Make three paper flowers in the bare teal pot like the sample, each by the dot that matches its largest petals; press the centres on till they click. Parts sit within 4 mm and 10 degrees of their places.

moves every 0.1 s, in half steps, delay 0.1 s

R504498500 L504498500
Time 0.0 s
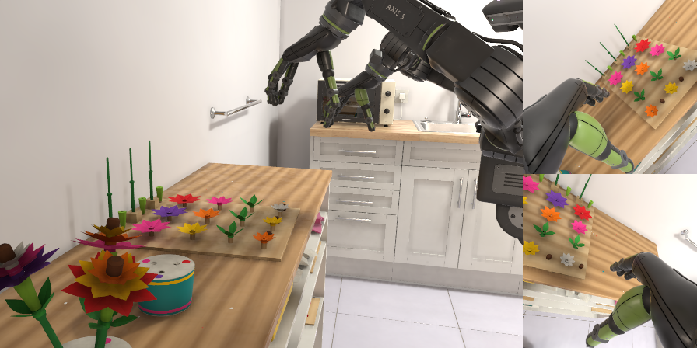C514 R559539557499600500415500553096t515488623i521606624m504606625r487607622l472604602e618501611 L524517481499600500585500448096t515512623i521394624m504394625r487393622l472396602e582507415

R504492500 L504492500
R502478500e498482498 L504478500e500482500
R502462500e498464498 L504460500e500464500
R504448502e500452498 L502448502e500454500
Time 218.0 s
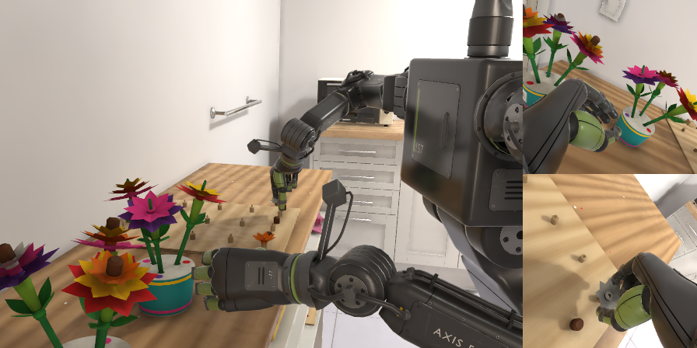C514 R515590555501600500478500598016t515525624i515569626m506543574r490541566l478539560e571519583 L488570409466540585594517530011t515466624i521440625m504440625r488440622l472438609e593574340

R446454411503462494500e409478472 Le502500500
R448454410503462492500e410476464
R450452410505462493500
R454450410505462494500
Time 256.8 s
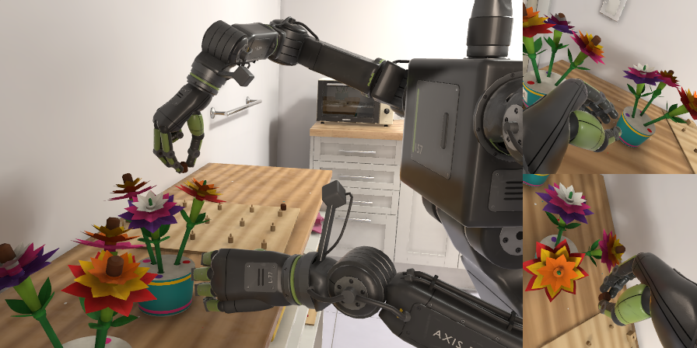C514 R466543464503596527413516453008t516534624i524558625m506558625r490543556l478542551e516489533 L488570409466540585594517530011t515466624i521440625m504440625r488440622l472438609e593574340

R490468394508486499500
R490476392508488499500
R490494392506488497500
R487508398506488499500
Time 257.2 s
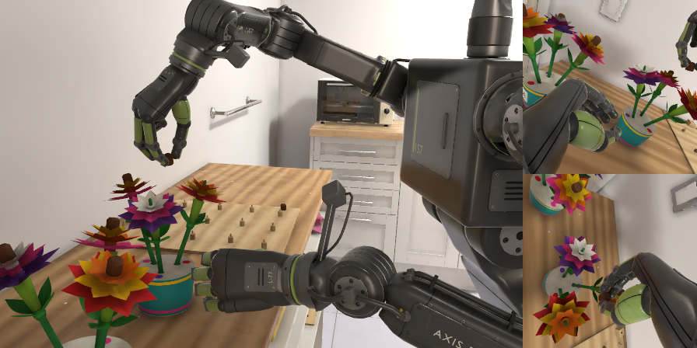C514 R464536441502594533418521446008t516534624i524558625m506558625r490543556l478542551e512486509 L488570409466540585594517530011t515466624i521440625m504440625r488440622l472438609e593574340

R489518418504490500500e497532403
R492524443504492500500e498538429
R493524469502494500500
R498520484
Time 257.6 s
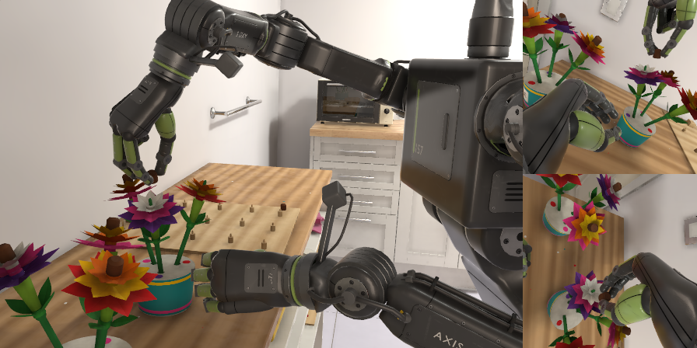C514 R461539422501593538423525441008t516534624i524558625m506558625r490543556l478542551e511492489 L488570408466540585594517530011t515466624i521440625m504440625r488440622l472438609e593574340

R498512496
hold
hold
R504498502
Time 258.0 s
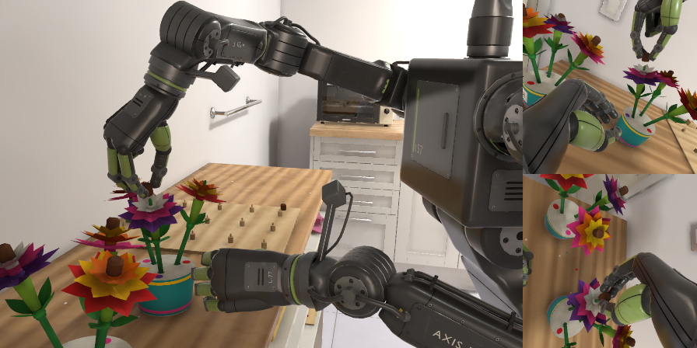C514 R460542420501593538424525440008t516534624i524558625m506558625r490543556l478542551e511494486 L488570409466540585594517530011t515466624i521440625m504440625r488440622l472438609e593574340

hold
R503502506496500498500
R503504510490502497500
R501506510492502497500
